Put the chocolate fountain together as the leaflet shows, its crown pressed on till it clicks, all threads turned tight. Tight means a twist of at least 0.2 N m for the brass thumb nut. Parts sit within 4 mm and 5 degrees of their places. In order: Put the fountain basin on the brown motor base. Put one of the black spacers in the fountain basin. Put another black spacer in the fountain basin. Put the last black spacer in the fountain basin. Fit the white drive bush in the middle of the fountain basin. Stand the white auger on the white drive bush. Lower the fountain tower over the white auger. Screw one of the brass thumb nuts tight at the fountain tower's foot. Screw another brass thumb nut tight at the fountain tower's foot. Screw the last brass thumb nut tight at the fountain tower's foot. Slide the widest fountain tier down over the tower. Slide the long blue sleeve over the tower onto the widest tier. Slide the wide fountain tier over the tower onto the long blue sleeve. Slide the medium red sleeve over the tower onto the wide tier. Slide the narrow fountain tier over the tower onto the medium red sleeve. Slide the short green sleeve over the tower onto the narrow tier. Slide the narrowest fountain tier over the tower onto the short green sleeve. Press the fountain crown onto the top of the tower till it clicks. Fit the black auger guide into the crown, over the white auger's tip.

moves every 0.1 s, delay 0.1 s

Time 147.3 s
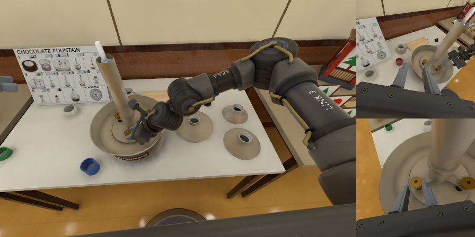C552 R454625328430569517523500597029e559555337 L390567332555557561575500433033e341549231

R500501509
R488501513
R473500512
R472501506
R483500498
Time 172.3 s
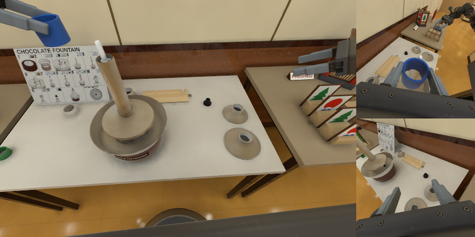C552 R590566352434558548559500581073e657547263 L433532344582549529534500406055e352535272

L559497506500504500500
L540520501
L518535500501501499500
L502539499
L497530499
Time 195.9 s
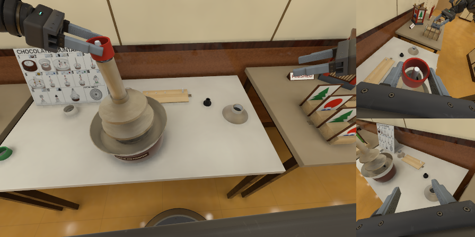C552 R590566352434557549560500580073e657546262 L452549346583549526530500405057e357542283

L500520499
L500528500
L500537500
L499544500
L499547500
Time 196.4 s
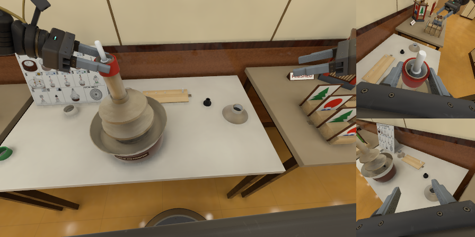C552 R590566352434557549560500580073e657546262 L452562346583550527530501405057e356547282

L499545499
L500539499
L500530499
L500520500
L500510500
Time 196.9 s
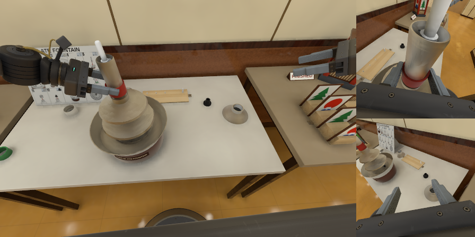C552 R590566352434557549560500580073e657546262 L452581346583549527530501405057e355558279

hold
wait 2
L500500500500500500517
L499500500
hold
hold
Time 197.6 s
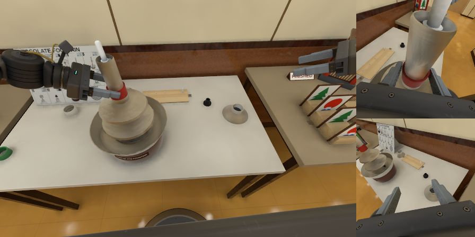C552 R590566352434557549560500580073e657546262 L452582346583549527530501405074e354559279

L500499500
hold
hold
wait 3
R500510504 L489493496
R500521509501501501500 L477486492
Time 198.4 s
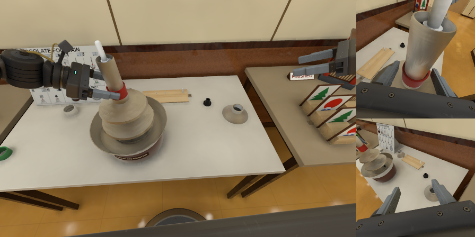C552 R590566352434557549560500580073e657546262 L452582346583549527530501405074e355559279

R499536515501502502500 L460477488500499500500
R499545518502503502500 L449474485499497501500
R500555522502503502500 L439474484499493501500
R501558523502503502500 L434478485498488502500
R501560524502503502500 L430484487498482503500
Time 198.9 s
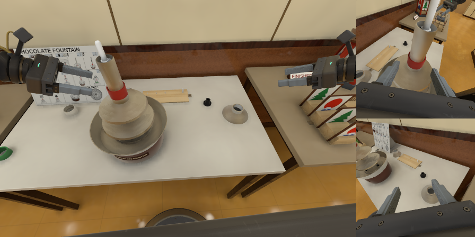C552 R590583359434555552562500579073e657549264 L433572340581550530534501406074e347554265

R500560524502503502500 L429488488497477504500
R498560524502503502500 L431493489497476504500
R496561525502503502500 L436495490497476503500
R494561525502503502500 L449497493498481503500
R493560524502503502500 L465497495499487502500
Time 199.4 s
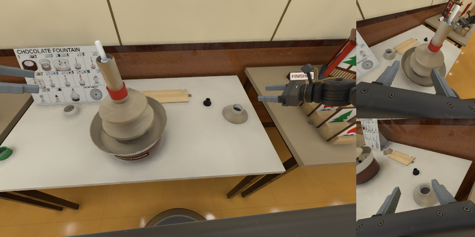C552 R589612371435551556565500576073e654552276 L399567334563556554565500424074e341550239

R491555522 L482499498
R489549520501502501500
R488536515 L500500500500499500500
R490525510
R494512505
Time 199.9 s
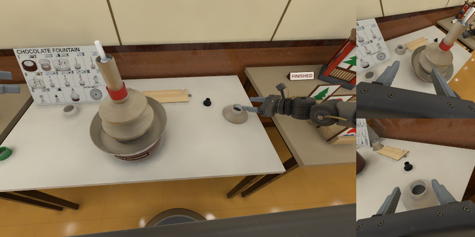C552 R585637381435549559567500574073e645563292 L390566333556557560574500432074e341549233

hold
hold
hold
R497507503
R493515506
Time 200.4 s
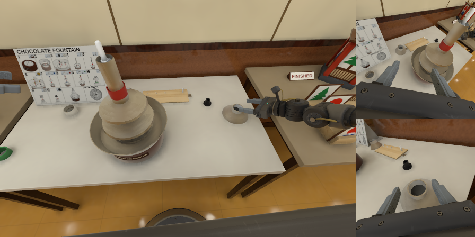C552 R583640382436549559568500574073e643565295 L390566333555557561574500433074e341549233

R491520508
R491520509
R492517507
R494513505
R497507503
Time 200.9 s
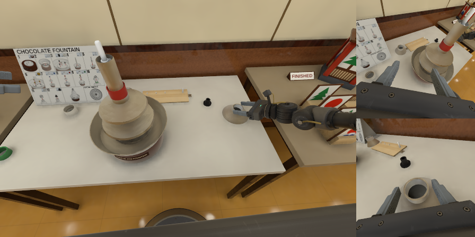C552 R579650386436549559568500574073e637572300 L390566333555557561574500433074e341549233

hold
R500500500
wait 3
R500500500500500500460
R500500500500500500460
R500500500500500500460
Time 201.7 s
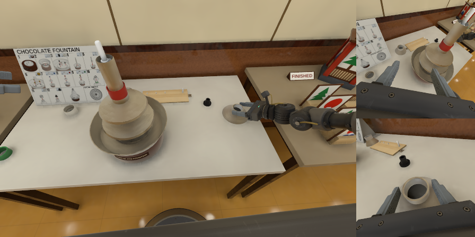C552 R579651386436549559568500574073e637572301 L390566333555557561574500433074e341549233

R500500500500500500460
R500500500500500500490
R500500500500500500490
R500500500500500500490
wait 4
R500487500
R498473500500499500500
R490454497500498500500e511470494
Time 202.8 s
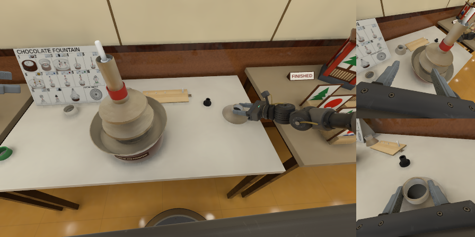C552 R579650386436549559568500574056e637572300 L390566333555557561574500433074e341549233

R480445493500495500500e511466493
R468440489500493500500e509466494
R460443486500491500500e505471497
R454445484500490501500e501473501
R453444484500490501500e497473504
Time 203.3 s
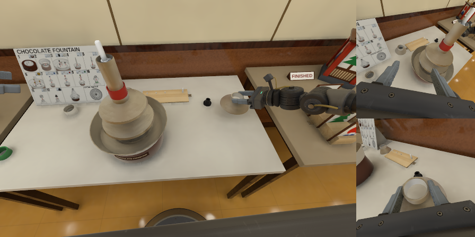C552 R566622382431549553560500580056e642554298 L390566333555557561574500433074e341549233

R453444484500490500500e494474507
R454445485500490500500e493473508
R453446485500490500500e488473512
R453444486500490501500e486471513
R452445485500491500500
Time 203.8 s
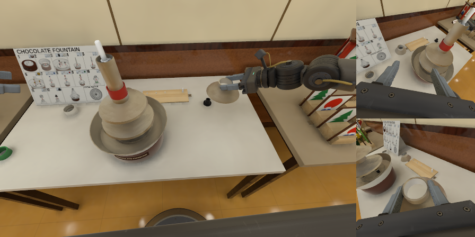C552 R546599375423549542548500588056e639544301 L390566333555557561574500433074e341549233

R453446485500491500500
R452447485501491500500
R452447485500490501500
R451446485500490501500e472467515
R451447485500491500500e469465514
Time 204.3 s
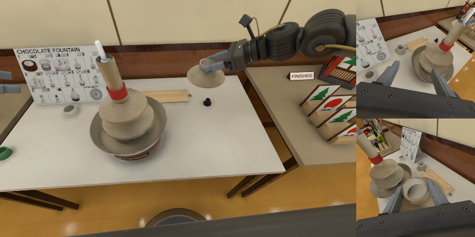C552 R522573368418549529534500594056e629530308 L390566333555557561574500433074e341549233

R450448484501491500500e466466513
R450450484500491500500e464470513
R448451484500491501500e461470512
R447453484500491501500
R446456483501491501500
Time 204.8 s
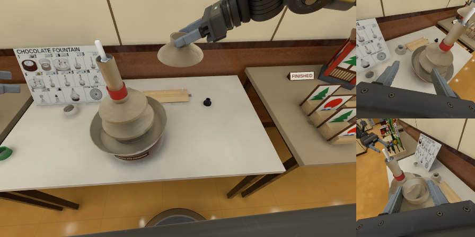C552 R495546360414549515517500599056e608511316 L390566333555557561574500433074e341549233

R443457482501491500500
R441462481500491500500
R439467480500491500500
R437477479500492501500
R438490480500493501500e445491505
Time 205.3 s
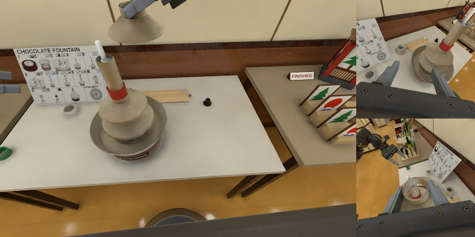C552 R467527351413549501501500600056e583502320 L390566333555557561574500433074e341549233

R451512484500495501500e458502508
R469532490
R488547496
R499548499
R503541500
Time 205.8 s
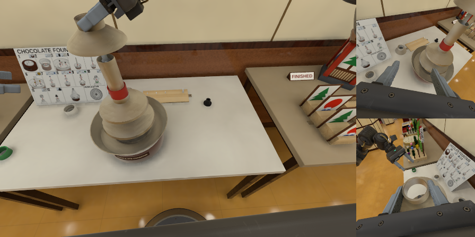C552 R449536345413548496496500600056e571505324 L390566333555557561574500433074e341549233

R501530499
R500517499
hold
hold
hold
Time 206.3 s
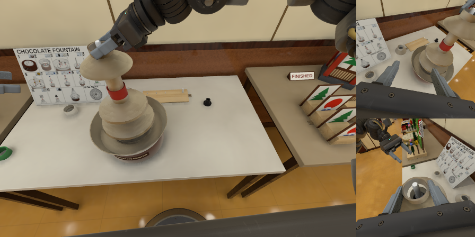C552 R449549345413548496496500600056e572512328 L390566333555557561574500433074e341549233

hold
R500505501500499499500
R499512502
R500517501
R500520500
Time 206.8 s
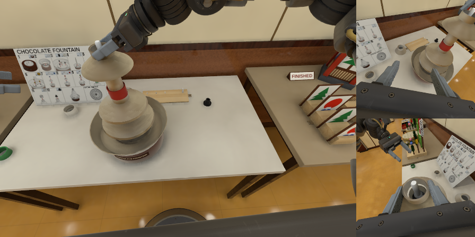C552 R449551345413549496495500600056e571513328 L390566333555557561574500433074e341549233

R501528500
R501536500e500518507
R501540500
R500538500
R500529500
